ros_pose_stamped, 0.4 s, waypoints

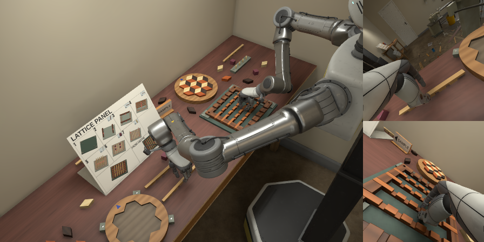R 470 -52 829, 3 1 -100, 100 -1 3, 0, tips 17 41 134, 18 64 136, 7 48 68, -11 46 60. L 453 496 845, -5 0 -100, 100 0 -5, 10, tips 16 -33 134, 17 -71 135, 7 -46 80, -11 -43 71. Base. Camera -44 1077 1966, 45 -54 -71, -78 -62 -2
right_pose: {position: {x: 0.4696, y: -0.0523, z: 0.8290}, orientation: {x: 0.711, y: 0.703, z: 0.015, w: 0.007}}
right_gripper: {position: 0.0000}
right_thumb: {thumb_x: 0.0170, thumb_y: 0.0406, thumb_z: 0.1336}
right_index: {index_x: 0.0177, index_y: 0.0641, index_z: 0.1357}
right_middle: {middle_x: 0.0072, middle_y: 0.0485, middle_z: 0.0676}
right_ring: {ring_x: -0.0109, ring_y: 0.0463, ring_z: 0.0599}
left_pose: {position: {x: 0.4528, y: 0.4965, z: 0.8454}, orientation: {x: -0.706, y: -0.708, z: 0.018, w: 0.018}}
left_gripper: {position: 0.0097}
left_thumb: {thumb_x: 0.0156, thumb_y: -0.0326, thumb_z: 0.1343}
left_index: {index_x: 0.0167, index_y: -0.0706, index_z: 0.1353}
left_middle: {middle_x: 0.0068, middle_y: -0.0465, middle_z: 0.0796}
left_ring: {ring_x: -0.0106, ring_y: -0.0435, ring_z: 0.0710}
base: {forward: 0.0000, left: 0.0000, turn_left: 0.000}

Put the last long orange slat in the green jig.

right_pose: {position: {x: 0.4696, y: -0.0521, z: 0.8298}, orientation: {x: 0.710, y: 0.704, z: 0.015, w: 0.007}}
right_gripper: {position: 0.0027}
right_thumb: {thumb_x: 0.0168, thumb_y: 0.0377, thumb_z: 0.1327}
right_index: {index_x: 0.0176, index_y: 0.0675, index_z: 0.1347}
right_middle: {middle_x: 0.0071, middle_y: 0.0479, middle_z: 0.0680}
right_ring: {ring_x: -0.0109, ring_y: 0.0462, ring_z: 0.0602}
left_pose: {position: {x: 0.4528, y: 0.4967, z: 0.8207}, orientation: {x: -0.706, y: -0.708, z: 0.017, w: 0.018}}
left_gripper: {position: 0.0010}
left_thumb: {thumb_x: 0.0170, thumb_y: -0.0392, thumb_z: 0.1343}
left_index: {index_x: 0.0168, index_y: -0.0648, index_z: 0.1354}
left_middle: {middle_x: 0.0067, middle_y: -0.0466, middle_z: 0.0798}
left_ring: {ring_x: -0.0106, ring_y: -0.0435, ring_z: 0.0711}
